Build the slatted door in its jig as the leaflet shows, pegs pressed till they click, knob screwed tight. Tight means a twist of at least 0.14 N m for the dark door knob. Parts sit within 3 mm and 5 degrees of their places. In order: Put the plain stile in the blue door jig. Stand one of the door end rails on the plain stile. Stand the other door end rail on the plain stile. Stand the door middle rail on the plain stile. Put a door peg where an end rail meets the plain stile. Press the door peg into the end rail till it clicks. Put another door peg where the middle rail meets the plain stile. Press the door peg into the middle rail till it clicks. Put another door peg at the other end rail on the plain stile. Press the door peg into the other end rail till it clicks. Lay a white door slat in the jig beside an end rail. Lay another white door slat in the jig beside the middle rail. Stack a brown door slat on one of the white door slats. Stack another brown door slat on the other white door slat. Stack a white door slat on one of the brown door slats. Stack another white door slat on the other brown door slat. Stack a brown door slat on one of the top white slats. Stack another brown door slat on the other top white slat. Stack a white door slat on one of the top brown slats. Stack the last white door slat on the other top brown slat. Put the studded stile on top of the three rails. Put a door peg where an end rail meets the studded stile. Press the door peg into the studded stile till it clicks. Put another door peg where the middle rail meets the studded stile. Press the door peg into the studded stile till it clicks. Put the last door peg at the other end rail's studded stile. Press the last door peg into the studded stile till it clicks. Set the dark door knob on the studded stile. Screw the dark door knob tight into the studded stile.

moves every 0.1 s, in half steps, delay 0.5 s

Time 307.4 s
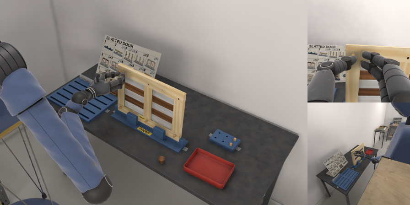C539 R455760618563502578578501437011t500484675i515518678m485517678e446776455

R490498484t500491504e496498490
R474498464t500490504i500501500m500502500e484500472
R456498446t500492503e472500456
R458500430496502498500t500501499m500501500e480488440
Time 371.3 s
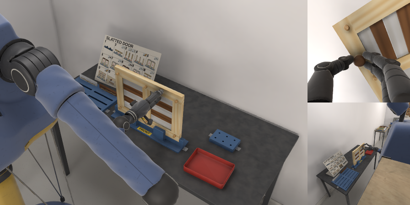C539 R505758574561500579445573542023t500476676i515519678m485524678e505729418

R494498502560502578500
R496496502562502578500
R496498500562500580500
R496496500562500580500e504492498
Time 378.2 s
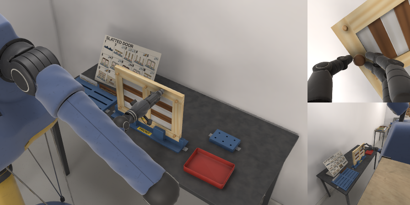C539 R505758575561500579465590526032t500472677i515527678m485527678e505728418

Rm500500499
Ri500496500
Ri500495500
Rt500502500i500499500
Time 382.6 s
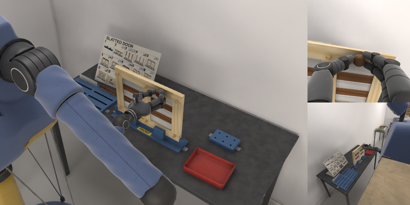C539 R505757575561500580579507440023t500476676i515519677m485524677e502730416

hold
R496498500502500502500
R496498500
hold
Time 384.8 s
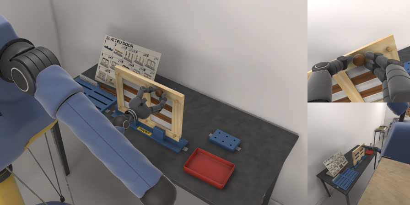C539 R505757575561501580573540444032t500472676i515526678m485527678e503730416

R496500500440498422500
R496498500440500424500e508490502
R496500500442500424500
R496500500440498422500
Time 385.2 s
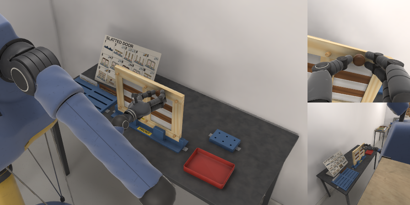C539 R505757576561501579574463443032t500472676i515526678m485527678e503731417

R496500500438498420500
R498498498438500420500
R498498498438500420500e508492502
R498500498438500420500
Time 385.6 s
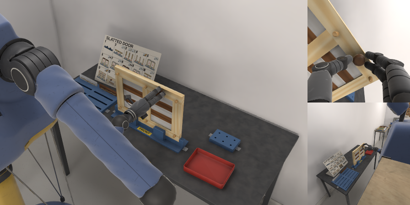C539 R505757576561501579544416467032t500472676i515526678m485527678e503731417

R498498500438500420500
R500498500438500420500
R498496498438498420500e508484500
R498496498438498420500
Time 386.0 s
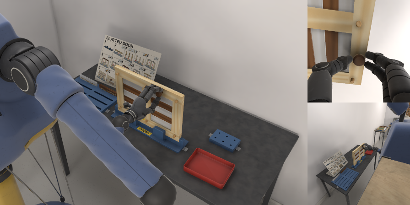C539 R505758575561501579482403515032t500472676i515526678m485527678e503730417

R500496498438500420500
R500498498438500420500
R498496498438500420500e508486500
R498494498438500420500
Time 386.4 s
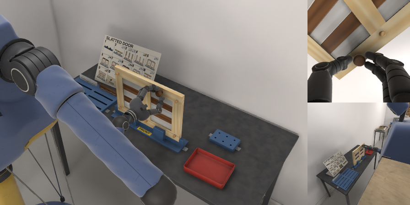C539 R505758575561501579435443551032t500472676i515526678m485527678e504730417

R498496500438500418500
R498496500444498426500t500504500i500496500m500496500
R496496498466500456500
R496496498488500484500t500504500
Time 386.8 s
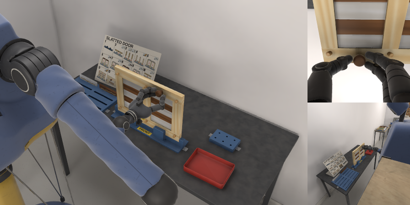C539 R505758575561501579421513560032t500472676i515526678m485527678e504729418

Rt500499500i500496500m500501500
hold
R498498500500500500500i500496500
Ri500501500
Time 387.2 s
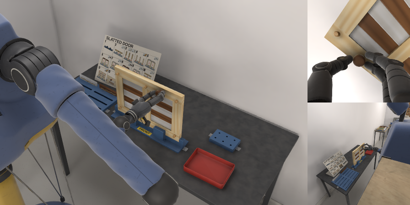C539 R506758575561501579441567545028t500474676i515524678m485525678e505728418

Rt500504499i500499499m500497499
R496496500t500506498i500498499m500496499
Ri500497499
Rt500505499i500496499m500496499
Rt500506499i500495499m500495499
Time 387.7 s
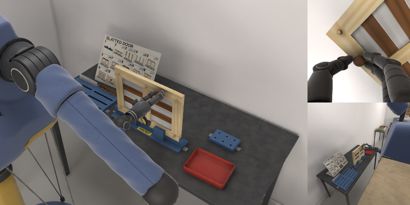C539 R506758575561501579442568544028t500473676i515521678m485526678e505728418

Rm500494499
Rt500507498i500495499
Rt500508497i500494498m500493498
R496498500506500506500t500509497i500493498m500492498
R496498500526500534500t500510497i500492498m500491498
R496498500548500562500t500511496e504494500
R496498500560502576500t500512496i500491497m500490497
R496498502562502578500t500514495i500490496m500489496
R496498500560500578500
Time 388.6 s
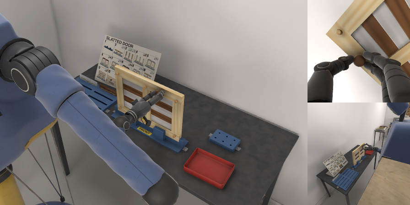C539 R506758575561500579440566545024t500476676i515520677m485524678e505728418

R496498500560500578500i500491497e504488498
R496496500562500578500m500490497
R496496502562500578500
R494498502560500580500
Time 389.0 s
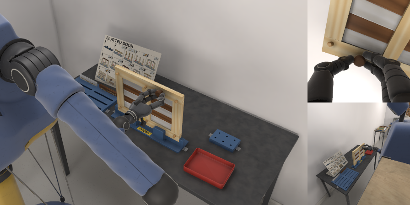C539 R505758575561500579421510561023t500476676i515519677m485524678e504730418

R494496502560500580500e504494502
R494496500560502578500
R496496500562502578500
R496496500562500578500
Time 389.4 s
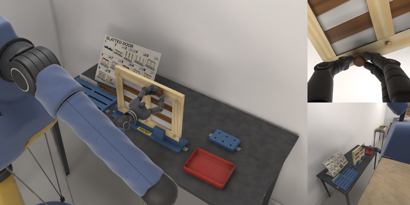C539 R505758575561500579435442550023t500476676i515519677m485524678e504729417

R496494500560500578500
R496494500560500578500e506488498
R496496500560502578500
R498496500562502578500
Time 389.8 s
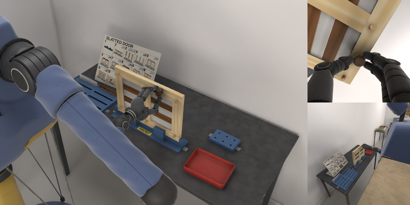C539 R505758575561501579482403515023t500476676i515519677m485524678e503730417

R498496500562500578500
R498496498562500578500e506486496
R498496498560500578500
R498498498560500580500t500512496i500493498m500486496
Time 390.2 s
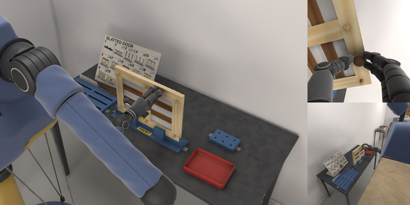C539 R505758576561501579537411472023t500476676i515519677m485524678e503730417

R500500498548500564500i500497499
R500504498524500532500t500512496m500482495
R500506500506500510500
hold
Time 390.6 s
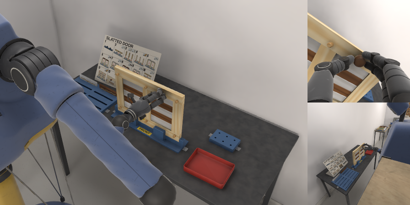C539 R504757576561500579574463444021t500478676i515516676m485526678e503730417

hold
Rt500511496i500501501m500485495
Rt500505498i500501500m500494498
Rt500499500m500501500
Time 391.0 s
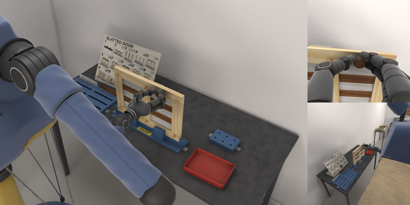C539 R504756575560500580580498440018t500478676i515512675m485526678e503729416

Rt500498500i500502500m500502500
Rt500497500i500504500m500503500
Rt500496500i500506501m500504500
Rt500490500i500519502m500508500
Ri500524503m500504500
Rt500494501i500522502m500501500
Ri500509502
R494496498i500500501
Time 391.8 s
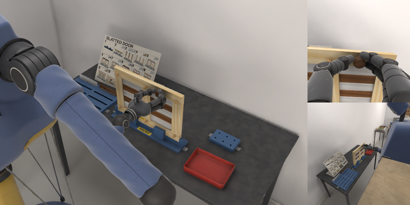C539 R505756576560501580580499440024t500474676i515512674m485529678e503729416

R484498484i500496500
R472500466t500497500i500499500m500503500
R454512442t500495500i500504500m500505500
R440526428t500495500i500504500e480488464
